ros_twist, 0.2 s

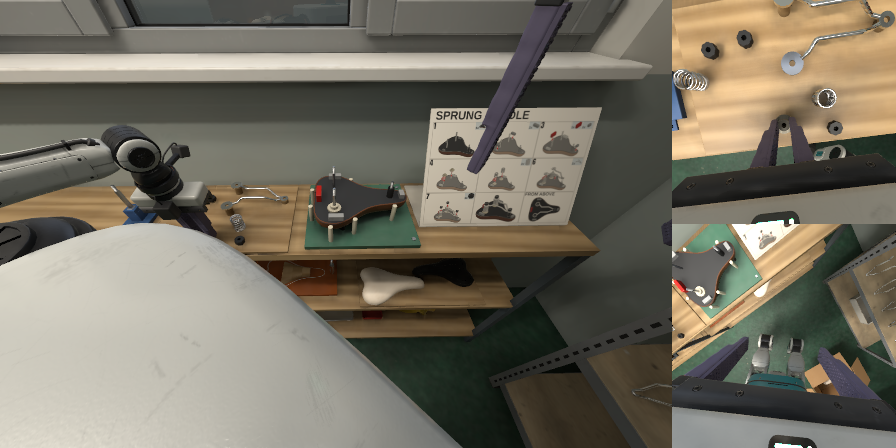R 372 10 353, 0 0 -100, 0 -100 0, 128. L 188 557 28, 10 10 -99, 68 -73 0, 20. Base. Camera 130 53 467, 51 46 -73, 67 -75 0

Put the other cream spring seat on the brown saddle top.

right_twist: {linear: {x: 0.000, y: 0.000, z: 0.000}, angular: {x: 0.00, y: 0.00, z: 0.00}}
right_gripper: {position: 0.128}
left_twist: {linear: {x: -0.001, y: 0.000, z: 0.044}, angular: {x: 0.00, y: 0.00, z: 0.00}}
left_gripper: {position: 0.000}
cmd_vel: {linear: {x: 0.000, y: 0.000}, angular: {z: 0.00}}
